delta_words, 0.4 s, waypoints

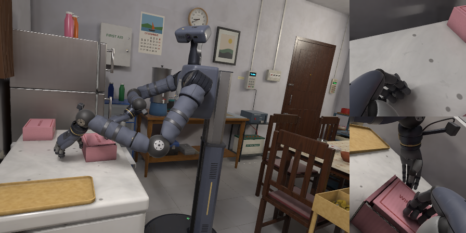R -276 345 1074, -19 97 -17, -77 -25 -59, 44, tips 16 17 123, 21 75 125, 4 77 125, -13 77 122, -28 74 109. L -433 384 976, 3 79 61, 92 -25 28, 61, tips 15 -9 124, 21 -85 125, 4 -85 125, -13 -85 122, -27 -87 109. Base. Camera 1281, 2 19 98, 99 -10 0

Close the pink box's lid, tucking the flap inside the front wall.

R right 1 down 8 away 2 tipaway 4 ccw 1 tipright 3 close 1t500500501i500498500m500499500r500500500l500500500 L right 0 open 1t500500500i500501500m500500499 B500500500
